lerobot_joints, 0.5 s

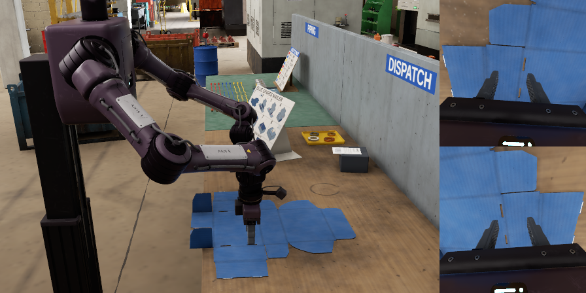R joints 43 31 -65 76 -71 -30 119, 466 -135 61, -1 13 -99, -1 -99 -13, 50. L joints 42 34 -64 77 -71 -29 117, 465 153 60, 0 -13 -99, 1 -99 13, 50. Torso joints 907. Base. Camera 370 -1314 759, 1 94 -34, 100 -3 -4
{"right_j1.pos": 43.1, "right_j2.pos": 31.5, "right_j3.pos": -64.8, "right_j4.pos": 76.0, "right_j5.pos": -71.3, "right_j6.pos": -29.7, "right_j7.pos": 118.7, "right_grip.pos": 45, "left_j1.pos": 42.2, "left_j2.pos": 34.1, "left_j3.pos": -64.0, "left_j4.pos": 77.3, "left_j5.pos": -70.7, "left_j6.pos": -29.0, "left_j7.pos": 117.2, "left_grip.pos": 45, "t1.pos": 907.0, "forward.pos": 0.0, "left.pos": 0.0, "turn_left.pos": 0.0}

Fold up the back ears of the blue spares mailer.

{"right_j1.pos": 50.1, "right_j2.pos": 22.8, "right_j3.pos": -66.4, "right_j4.pos": 52.0, "right_j5.pos": -67.5, "right_j6.pos": -26.1, "right_j7.pos": 105.0, "right_grip.pos": 45, "left_j1.pos": 49.6, "left_j2.pos": 25.0, "left_j3.pos": -65.7, "left_j4.pos": 52.8, "left_j5.pos": -67.5, "left_j6.pos": -25.7, "left_j7.pos": 103.6, "left_grip.pos": 45, "t1.pos": 907.1, "forward.pos": -0.1, "left.pos": 0.0, "turn_left.pos": 0.0}
